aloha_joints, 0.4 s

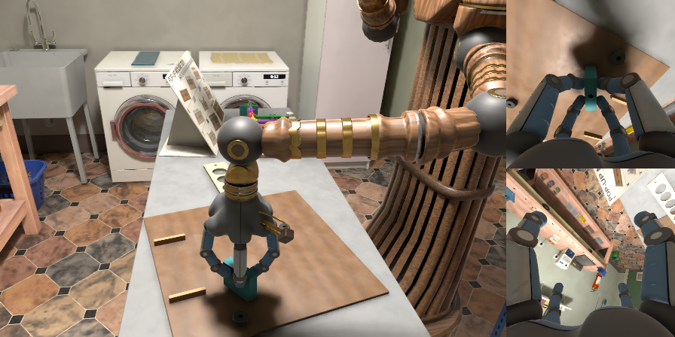R joints -51 115 59 89 -89 -96 -134, 774 -204 614, 57 3 -82, -1 100 3, 195, tips 0 -110 179, 109 0 179, 0 109 179, -109 0 179. L joints 57 86 -95 78 87 -84 -82, 757 487 64, 0 0 -100, 23 97 0, 34, tips 0 27 178, 27 0 178, 0 -27 178, -28 0 178. Torso joints 313. Base. Camera 897 1077 611, -23 -85 -46, -97 25 3
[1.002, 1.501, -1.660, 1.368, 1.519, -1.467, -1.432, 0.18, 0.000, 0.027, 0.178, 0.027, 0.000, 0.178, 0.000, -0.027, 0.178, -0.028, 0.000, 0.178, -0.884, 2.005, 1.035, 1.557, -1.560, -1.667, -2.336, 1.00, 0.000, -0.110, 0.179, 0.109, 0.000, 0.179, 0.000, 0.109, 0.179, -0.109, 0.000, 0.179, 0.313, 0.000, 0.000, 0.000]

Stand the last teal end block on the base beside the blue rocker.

[1.002, 1.501, -1.661, 1.368, 1.518, -1.467, -1.432, 0.08, 0.000, 0.016, 0.173, 0.009, 0.002, 0.169, -0.001, -0.010, 0.169, -0.011, -0.001, 0.169, -0.884, 2.005, 1.035, 1.557, -1.560, -1.667, -2.336, 1.00, 0.000, -0.110, 0.179, 0.109, 0.000, 0.179, 0.000, 0.109, 0.179, -0.109, 0.000, 0.179, 0.313, 0.000, 0.000, 0.000]
